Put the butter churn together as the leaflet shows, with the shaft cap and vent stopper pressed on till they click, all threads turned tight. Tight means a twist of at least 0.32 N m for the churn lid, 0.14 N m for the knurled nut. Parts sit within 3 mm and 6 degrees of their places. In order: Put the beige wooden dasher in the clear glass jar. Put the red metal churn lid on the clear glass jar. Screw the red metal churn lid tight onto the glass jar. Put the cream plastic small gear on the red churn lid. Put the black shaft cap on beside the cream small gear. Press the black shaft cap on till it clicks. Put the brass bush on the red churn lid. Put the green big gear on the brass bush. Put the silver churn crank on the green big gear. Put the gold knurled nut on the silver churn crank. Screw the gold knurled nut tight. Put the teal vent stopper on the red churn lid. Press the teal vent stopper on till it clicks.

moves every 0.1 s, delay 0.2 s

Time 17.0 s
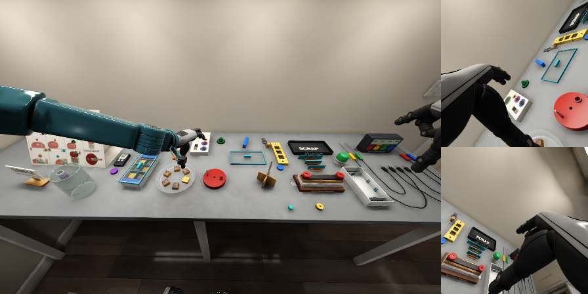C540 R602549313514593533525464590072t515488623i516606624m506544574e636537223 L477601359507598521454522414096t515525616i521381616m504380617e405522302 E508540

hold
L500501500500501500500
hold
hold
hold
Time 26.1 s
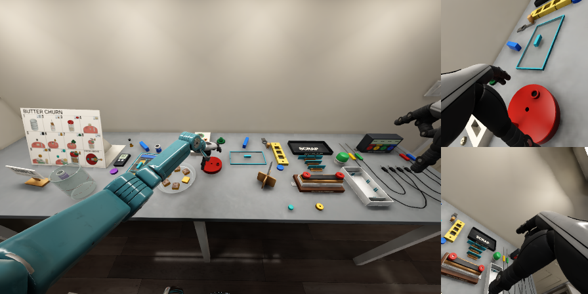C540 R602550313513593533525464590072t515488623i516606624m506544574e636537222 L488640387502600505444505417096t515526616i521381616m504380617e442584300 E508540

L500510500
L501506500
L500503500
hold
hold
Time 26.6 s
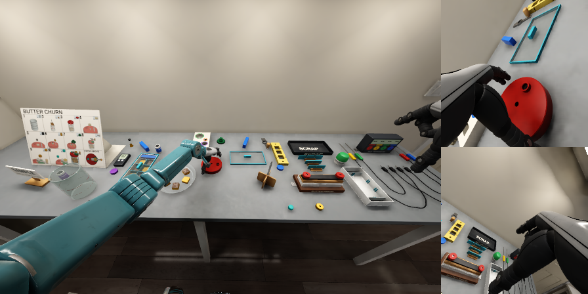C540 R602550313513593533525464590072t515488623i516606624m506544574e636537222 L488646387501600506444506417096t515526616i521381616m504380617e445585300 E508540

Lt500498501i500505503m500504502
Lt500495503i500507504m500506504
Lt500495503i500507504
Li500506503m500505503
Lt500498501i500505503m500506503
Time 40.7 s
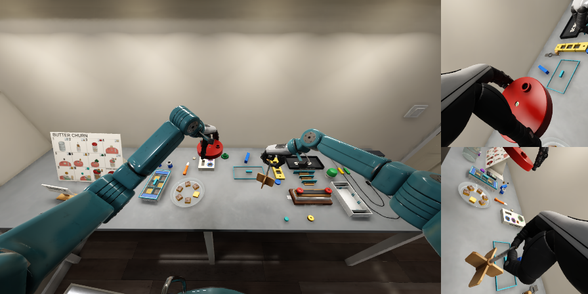C540 R555625365494600504419493558000t517535606i519552608m506545565e596563285 L489602371501600507458506409096t515516622i521393624m504395625e427585301 E508540

B502551493
B502556492
B503559492
B503562492
B503565492
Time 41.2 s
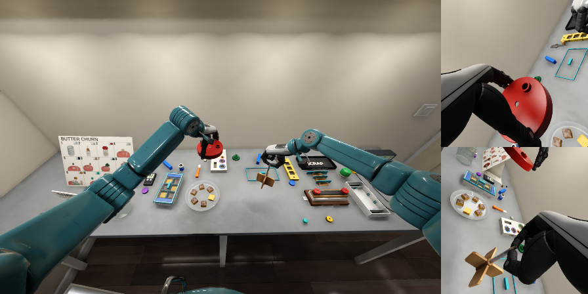C540 R555625365494600504419493558000t517535606i519552608m506545565e595563285 L489602371501600507458506409096t515516622i521393624m504395625e426585301 E508540

B503568491
B503570491
B503571491
B503571490
B503570490
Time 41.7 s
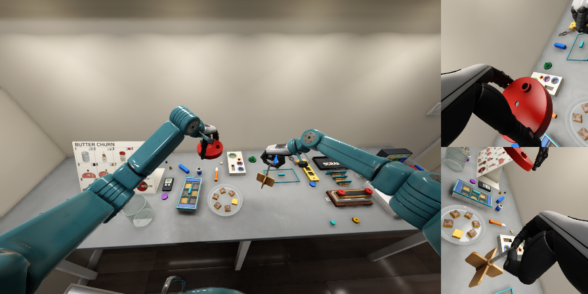C540 R555625365494600504419493558000t517535606i519552608m506545565e595563285 L489602371501600507458506409096t515516622i521393624m504395625e425585301 E508540

B503569491
B503568491
B502566491
B502564492
B503560492
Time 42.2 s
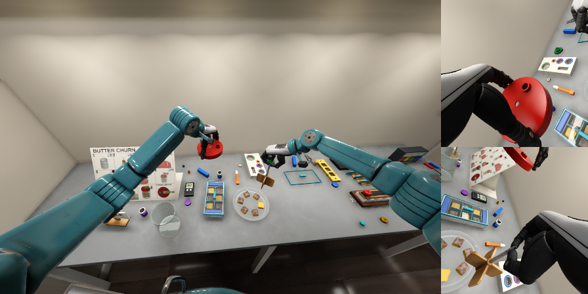C540 R555625365494600504419493558000t517535606i519552608m506545565e595563285 L489602371501600507458506409096t515516622i521393624m504395625e426585301 E508540

B503556492
B502552493
Lt499489503i500511503 B502548494
B501543494
B501537495
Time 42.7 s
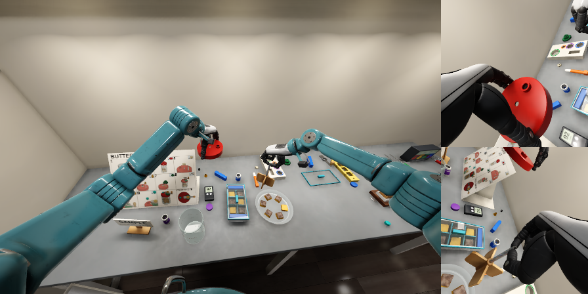C540 R555625365494600504419493558000t517535606i519552608m506545565e596563285 L489602371501600507458506409096t515516622i521393624m504395625e427585301 E508540

B501531496
B501525497
B501519498
B501512498
B500506499
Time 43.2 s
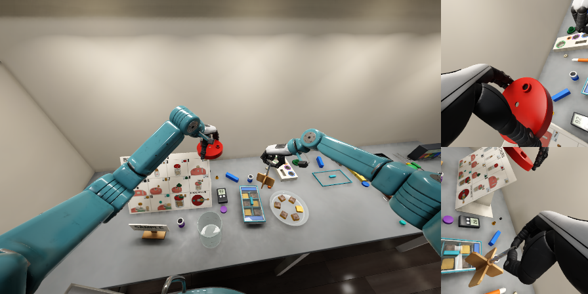C540 R555625365494600504419493558000t517535606i519552608m506545565e598563285 L489602371501600507458507409096t515517621i521394624m504396626e429585300 E508540

hold
hold
hold
hold
R497498495500499500500
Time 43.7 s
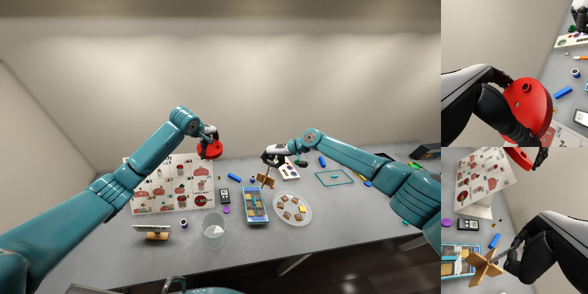C540 R555625365494600504419493558000t517535606i519552608m506545565e598563285 L489602371501600507458506409096t515517621i521394624m504396626e429585300 E508540

R494496488500498500500
R490492478500497500500
R485489469500495500500
R480487461500494500500
R477485456500493500500e522488485
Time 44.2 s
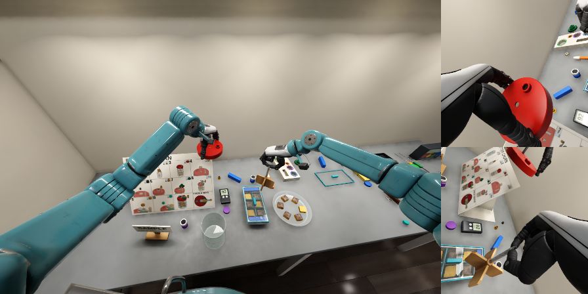C540 R552622358494600504417493555000t517535606i519552608m506545565e605561281 L489602371501600507458506409096t515517621i521394624m504396626e429585300 E508540

R476484453499492500500e519485487
R475484452499492501500
R475485453499492501500
R474485455499492500500
R470487461500492500500 Lt501487504i499509503
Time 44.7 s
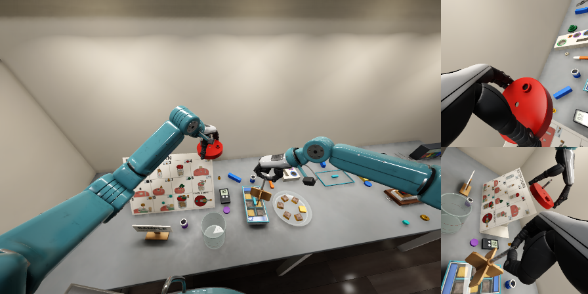C540 R540614334494600503410493543000t517535606i519552608m506545565e615555274 L489602371501600507458506409096t515517621i521394624m504396626e429585300 E508540

R465490468500491500500
R458494477499490500500
R452496485499490500500t502504498e472500526
R448498490499489501500e465500529
R447500493500489501500
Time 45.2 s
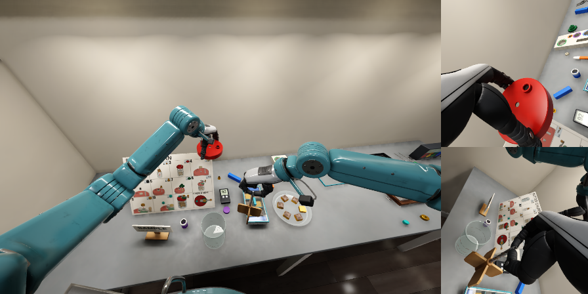C540 R521609317494600502404493528000t517535606i519552608m506545565e609554280 L489602371501600507458506409096t516517621i521394624m504396626e429585300 E508540

R452504494500490500500
R461508495500492500500
R473512496500495501500
R484514498500497501500
R494513499
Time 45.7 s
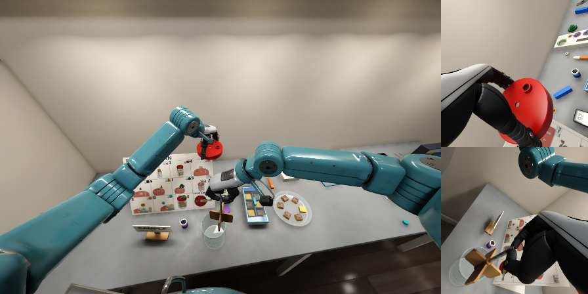C540 R496612313493600500401493511000t519535606i519552608m506545565e591558291 L489603371501600507458506409096t516518621i521394624m504396626e429585300 E508540

R499510500
R500505500501500500500 Lt499487504m500506501
hold
hold
hold
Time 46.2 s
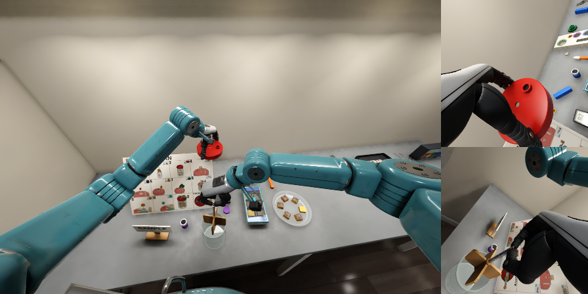C540 R493617313493600501401493509000t519535606i519552608m506545565e588561291 L489602371501600507458507409096t515518621i521394624m504396626e429585300 E508540

R500501501
R499502501
R498505501501500500500
R497508502
R498510502501500501500
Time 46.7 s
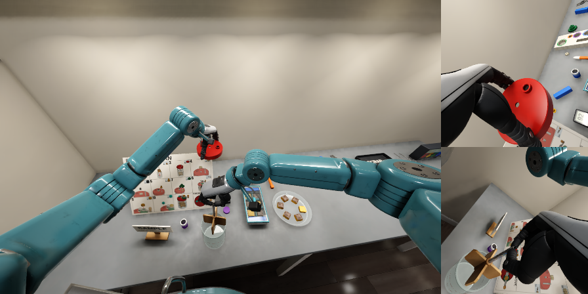C540 R493617313493600501401493509000t519535606i519552608m506545565e588561291 L489603371501600507458506409096t515518621i521394624m504396626e429585300 E508540

R499511501t500504499
R500510500
R499508500
R500506500
R500504500
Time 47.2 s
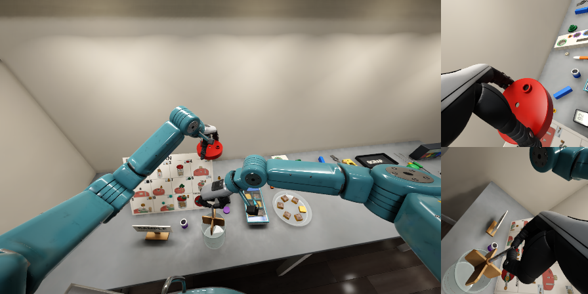C540 R492623314492600502401492509000t518535607i519553608m506545565e587565290 L489603371501600507458506409096t515518621i521394624m504396626e429585300 E508540

hold
hold
Lt500485504i500508502
hold
R500500500
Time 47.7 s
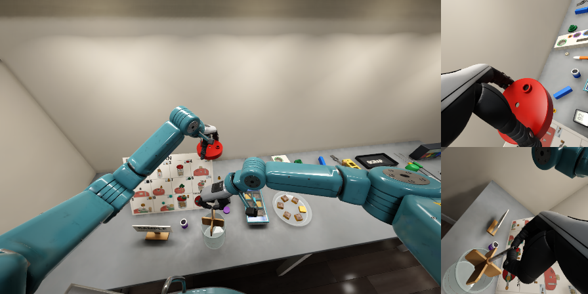C540 R492624314492600502401492509000t518535607i519553608m506545565e587565290 L489602371501600507458507409096t515518621i521394624m504396626e429585300 E508540

R500503500
R500506500500500499500e498499501
R500513500e497502501
R500519500500500499500
R500526499500500499500
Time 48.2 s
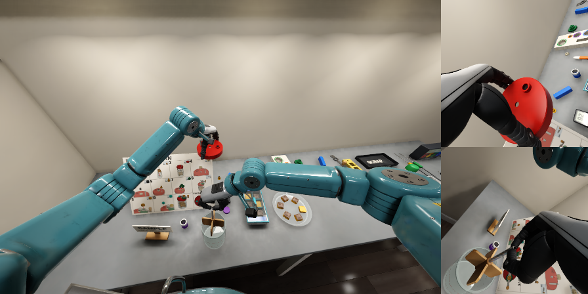C540 R492626314493600502401493509000t518535607i519553608m506545565e586566291 L489602371501600507458507409096t515517621i521394624m504396626e429585300 E508540

R500529500
R500532500
R500534500t499504498
R500531500
R500526500
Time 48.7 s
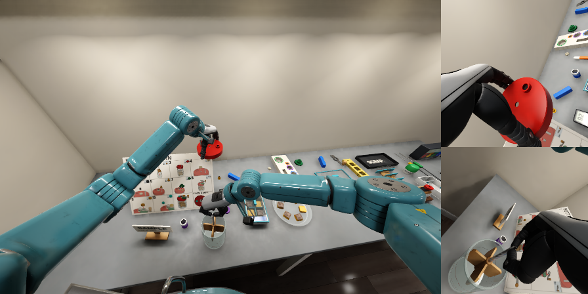C540 R492641314494600502401494509000t518535607i519553608m506545565e583574288 L489602371501600507458507409096t515517621i521394624m504396626e429585300 E508540

R500519500
R500513500
R500507500
R500504500
hold
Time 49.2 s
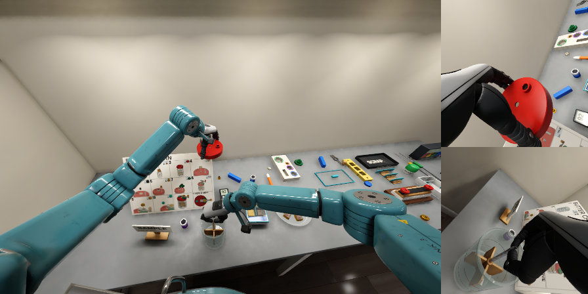C540 R492652314494600502401493509000t517535607i519553608m506545565e580579286 L489602371501600507458507409096t515517621i521394624m504396626e429585300 E508540

hold
hold
Rt500502499i500498499
Rt500501500i500499500
Rt500499500i500501500
Rt500498500i500502500
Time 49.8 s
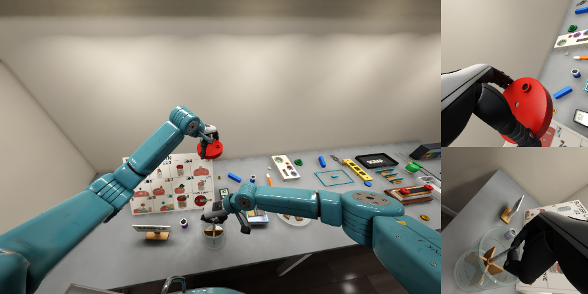C540 R492653314494600502401493509000t517535607i519553609m506545565e580580286 L489602371501600507458507409096t515517621i521394624m504396626e429585300 E508540

Rt500497500i500503500
Rt500497500i499503500
Rt500495500i499508500m500499503
Rt500497500i499507499m500500506
Rt501500500m500500504
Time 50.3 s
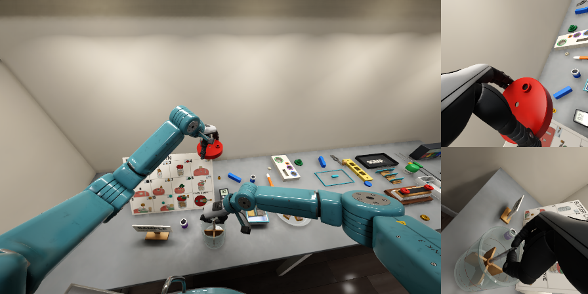C540 R492653314494600502401493509005t517531607i518558609m506544565e580580286 L489602371501600507458507409096t515517621i521394624m504396626e429585300 E508540

Rt501502500m500500506
Rm500499504
hold
Ri500499500m500500502
hold
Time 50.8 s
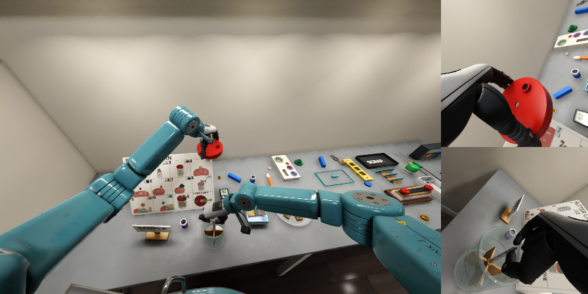C540 R492653314494600502401493509006t518531607i518563608m507543573e580580286 L489602371501600507458507409096t515517621i521394624m504396626e429585300 E508540

R500498500
R500494500
R500487500e503490505
R500480500
R500475500
R500475500
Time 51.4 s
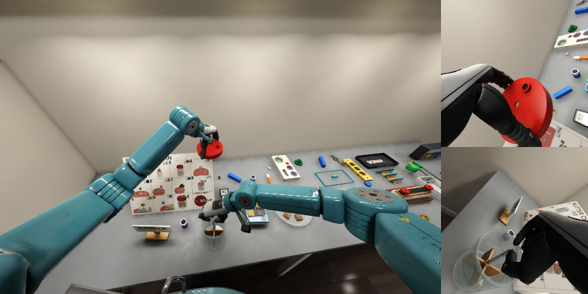C540 R492648314494600502401494509006t518532607i518562608m507543574e581576288 L489602371501600507458507409096t515517621i521394624m504396626e429585300 E508540

R500479499
R500485500
R500492500
hold
hold
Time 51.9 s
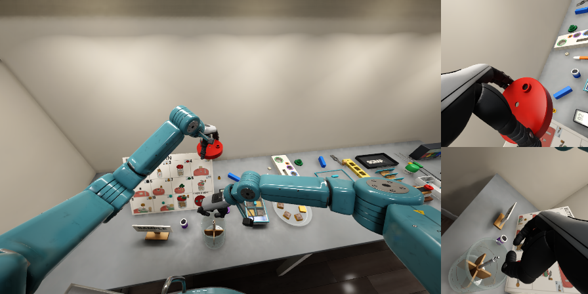C540 R492638314494600502401493509006t518532607i518562608m507543574e584572289 L489602371501600507458507409096t515517621i521394624m504396626e429585300 E508540

hold
R500500500t500499502i500503502
Rt500487511i499516506m499504513
Rt499462515i497537508m497524533
Rt497443504i502550503m497565538
Rt496449491i505548493m499579520
Rt498468485i505532490m500558502
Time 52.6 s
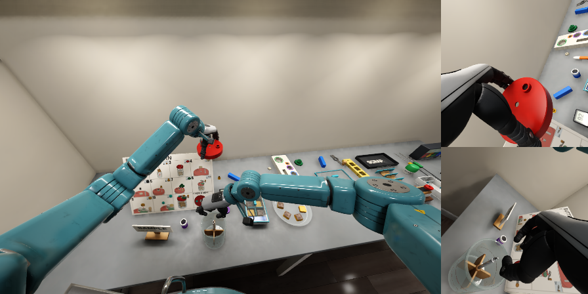C540 R492638314494600502401493509049t518508621i516588617m505555599e584571289 L489602371501600507458507409096t515517621i521394624m504396626e429585300 E508540

Rt500486489m501529493
Rm500511495
Rt500498498
R501499500499501500500t500501501i500499501m500500501
R503498501497503502500t500504503i500497502m500497502
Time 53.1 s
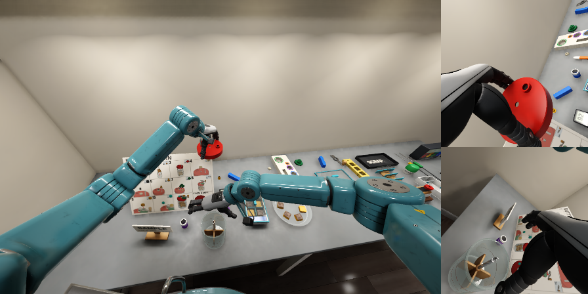C540 R492638314494600502401493509096t515464607i521629607m504629609e584571289 L489602371501600507458507409096t515517621i521394624m504396626e429585300 E508540

R506495502494506504500t500505504i500495504m500495504
R510492503491509507500t500501501i500499501m500499500
R513489504488513510500t500502501i500498501m500499500
R516488505485516512500t500502502i501496503m500496503
R517487505483516513500t500503503
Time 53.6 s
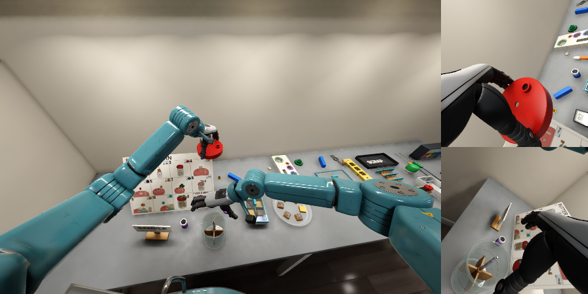C540 R495635315486599493403487521096t515468610i521626610m504626611e590573286 L489602371501600507458507409096t515517621i521394624m504396626e429585300 E508540

R517487505483516513500t500503503i500497503m500496504
R517490505483517512500t500503502i500497502 L500500497500499500500
R517496504483517513500i500498502 L501499491500497500500
R517506504483517513500t500499499i500499500 L501499481500494500500
R517517504483517513500t500501501i500498501m500498501 L502499470500491500500
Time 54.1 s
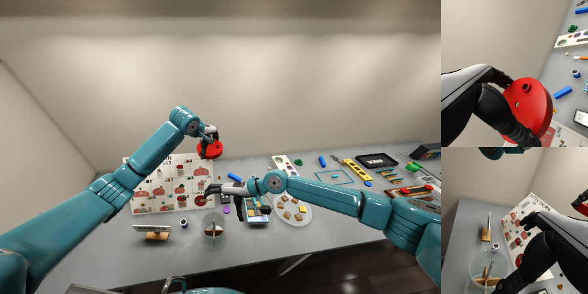C540 R503629317458586472419478555096t515472613i521621614m504622616e601578276 L489602370501600507459507409096t515517621i521394624m504396626e429585300 E508540

R517527503484517513500i500500501m500499500 L503501460500488501500
R517535503484517512500t500499500i500500501e495529473 L504502453500485501500
R517540503483517512500t500502501i500497502m500498501e489530475 L505506450499484500500
R516541503483517513500t500499499i500499500m500501500e484530475 L505513452499485500500
R515539501485516512500t500501500i500501499m500501500 L504523456499486501500
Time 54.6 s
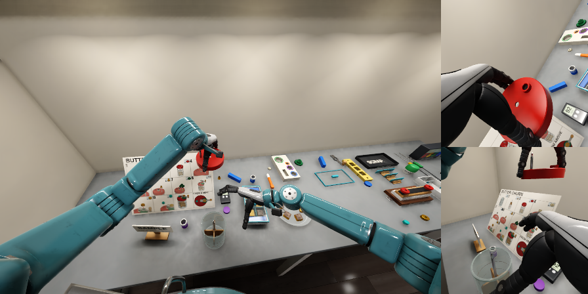C540 R511641319430563466446484583096t515472614i521620615m504620616e600593262 L490603350499600507479507402096t515517621i521394624m504396626e429594293 E508540

R514534501487514510500i500502499 L503531460499488501500
R511527501489511508500 L503536462499489500500
R506517501492508505500 L503538464500489500500
R503509501496504503500 L503539466500489501500
L503539468499490501500e501515474
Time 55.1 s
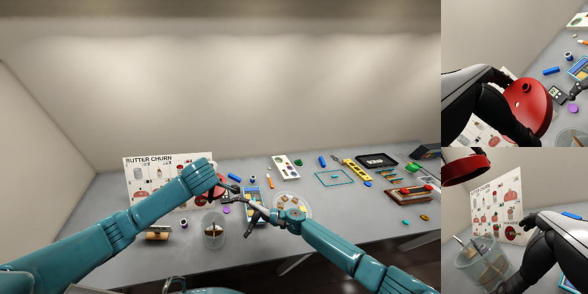C540 R518657320412540474471499596096t515474614i521620615m504621616e591604254 L492618328498600506503506400096t515517621i521394624m504396626e432605279 E508540

R500501500 L503536473499492500500e500512477
L502530480500494500500e499509481
L501523488500496500500t501487504i499509503
L501514495
L500507499
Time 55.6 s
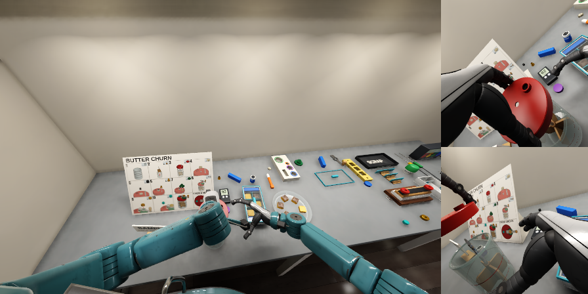C540 R518659320411537475473500596096t515474614i521620615m504621616e590604254 L493637314496600506518506402096t515517621i521394624m504396626e432611268 E508540

L500503500
hold
hold
hold
R498501500 L500501501500500499500
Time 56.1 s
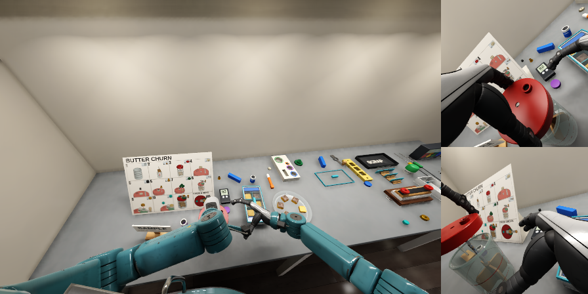C540 R518659320411538475473500596096t515474614i521620615m504621616e590604254 L493640313496600506519506402096t516518621i521394624m504396626e432612267 E508540

R494503499 L500503501
R488505497 L499506500501500498500
R484506495 L499509500501500497500
R480508494 L499511501501500497500
R479509494 L499512502501500497500
R478509495 L499511501501500498500t499485504i500508502
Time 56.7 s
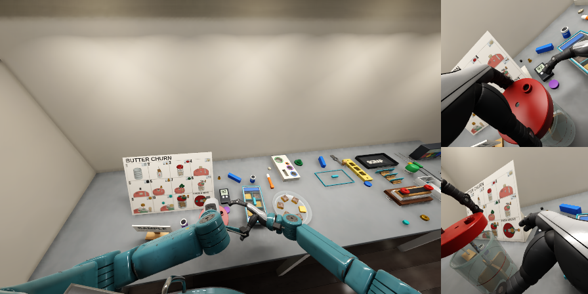C540 R513661319411537475473500596096t515474614i521620615m504621616e586606253 L494643314500600507519506402096t516518621i521394624m504396626e429612265 E508540

R479509494 L500509500
R479509494 L500508500
R480509494 L500506500
R482508495e488503501 L500504500
R484506496e490502501 L500503500
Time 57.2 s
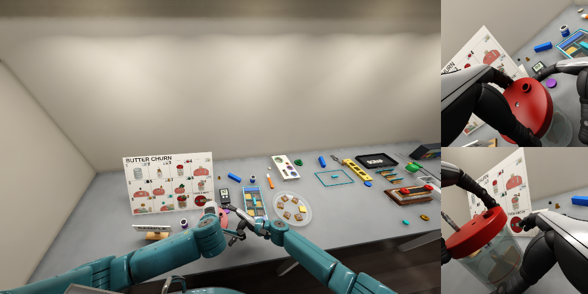C540 R501666315411537474472500596096t515474614i521620615m504621616e577610253 L493648314502600508519507402096t515517621i521394624m504396626e428613263 E508540

R489504497e492501501
R493503498
R497502499
hold
hold
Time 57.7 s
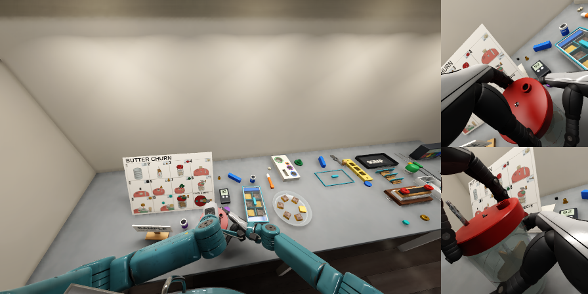C540 R495669314411537475473500596096t515474614i521620615m504621616e573610253 L493649314502600508519507402096t515517621i521394624m504396626e428613263 E508540

L500501500
L500502499
L500503498
L499504498
L499504499
